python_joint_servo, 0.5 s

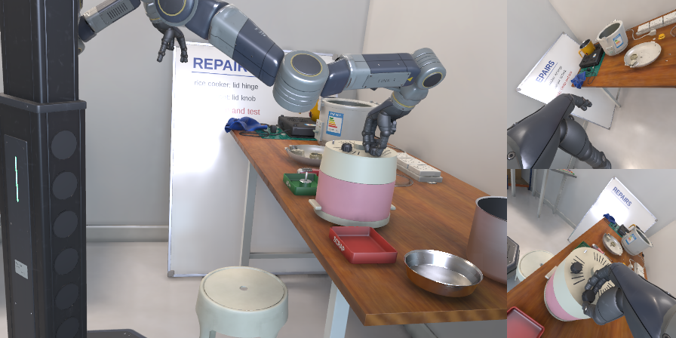R joints 79 66 -60 50 89 -93 -84, 424 -548 209, -1 1 -100, 64 77 0, 18, tips 15 31 124, 24 65 126, 6 64 125, -10 43 56, -22 42 51. L joints 48 66 -59 108 47 -97 37, 514 216 348, 0 0 -100, -100 0 0, 96, tips 15 12 123, 23 -106 124, 6 -106 125, -10 -40 66, -21 -39 60. Torso joints 638. Base. Camera -702 -907 460, 81 51 -28, 55 -83 9
right.servo_j([1.375, 1.152, -1.039, 0.876, 1.558, -1.627, -1.474])
right.gripper.move(0.018)
right.move_thumb(0.015, 0.031, 0.124)
right.move_index(0.024, 0.065, 0.126)
right.move_middle(0.006, 0.064, 0.125)
right.move_ring(-0.010, 0.043, 0.056)
right.move_little(-0.022, 0.042, 0.051)
left.servo_j([0.840, 1.158, -1.021, 1.878, 0.814, -1.699, 0.649])
left.gripper.move(0.096)
left.move_thumb(0.015, 0.012, 0.123)
left.move_index(0.023, -0.106, 0.124)
left.move_middle(0.006, -0.106, 0.125)
left.move_ring(-0.010, -0.040, 0.066)
left.move_little(-0.021, -0.039, 0.060)
torso.move(0.638)
base.move(0.000, 0.000, 0.000)

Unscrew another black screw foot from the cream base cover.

right.servo_j([1.215, 1.259, -1.060, 0.605, 1.591, -1.813, -1.883])
right.gripper.move(0.004)
right.move_thumb(0.017, 0.046, 0.119)
right.move_index(0.023, 0.055, 0.123)
right.move_middle(0.006, 0.058, 0.122)
right.move_little(-0.021, 0.041, 0.051)
left.servo_j([0.840, 1.160, -1.019, 1.880, 0.816, -1.702, 0.650])
left.move_ring(-0.010, -0.041, 0.066)
